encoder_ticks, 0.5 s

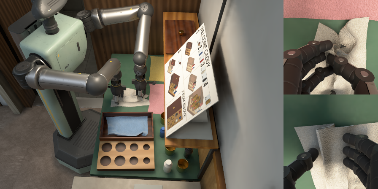R joints 98 -7 -114 107 -63 0 90, 342 85 819, -1 1 -100, -39 92 1, 39, tips 0 -29 145, 23 28 147, 0 27 147, -23 28 147. L joints 104 33 -123 114 -63 1 -83, 460 173 837, 0 1 -100, 33 -94 -1, 0, tips 0 3 144, 23 -6 144, 0 -15 148, -23 2 143. Torso joints 707. Base. Camera 908 -696 2065, -28 55 -78, 89 45 0
3158,1968,751,3270,1329,2048,3070,39,0,-29,145,23,28,147,0,27,147,-23,28,147,3232,2424,648,3345,1330,2056,1107,0,0,3,144,23,-6,144,0,-15,148,-23,2,143,707,0,0,2048

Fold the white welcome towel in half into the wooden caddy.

3156,1970,750,3270,1331,2046,3067,39,0,-30,145,23,27,146,0,28,147,-23,27,146,3243,2473,636,3383,1326,2042,1090,0,0,-9,137,23,-6,143,0,-1,143,-23,3,143,707,0,0,2048
